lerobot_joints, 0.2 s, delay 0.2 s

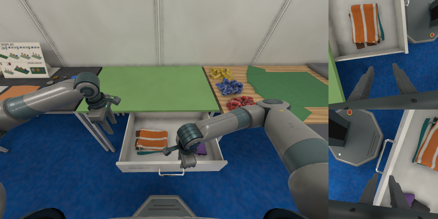R joints 68 28 -100 137 62 -91 10, 341 -86 839, 0 0 -100, 98 19 0, 30. L joints 66 53 -68 128 80 -100 -19, 474 264 954, 1 0 -100, -100 -2 -1, 51. Torso joints 743. Base. Head 0 48. Camera 129 1 1467, 67 0 -74, 0 -100 0
{"right_j1.pos": 68.1, "right_j2.pos": 27.9, "right_j3.pos": -99.8, "right_j4.pos": 137.3, "right_j5.pos": 62.2, "right_j6.pos": -91.1, "right_j7.pos": 10.1, "right_grip.pos": 23, "left_j1.pos": 66.1, "left_j2.pos": 53.5, "left_j3.pos": -67.8, "left_j4.pos": 127.7, "left_j5.pos": 79.8, "left_j6.pos": -100.4, "left_j7.pos": -18.6, "left_grip.pos": 40, "t1.pos": 743.5, "forward.pos": 0.0, "left.pos": 0.0, "turn_left.pos": 0.0, "pan.pos": 0.1, "tilt.pos": 48.0}

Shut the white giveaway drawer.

{"right_j1.pos": 68.1, "right_j2.pos": 28.0, "right_j3.pos": -99.7, "right_j4.pos": 137.0, "right_j5.pos": 62.4, "right_j6.pos": -90.9, "right_j7.pos": 9.7, "right_grip.pos": 23, "left_j1.pos": 66.1, "left_j2.pos": 53.3, "left_j3.pos": -67.9, "left_j4.pos": 127.3, "left_j5.pos": 79.9, "left_j6.pos": -100.4, "left_j7.pos": -18.9, "left_grip.pos": 40, "t1.pos": 743.5, "forward.pos": -23.9, "left.pos": 0.0, "turn_left.pos": 0.0, "pan.pos": 0.1, "tilt.pos": 48.0}
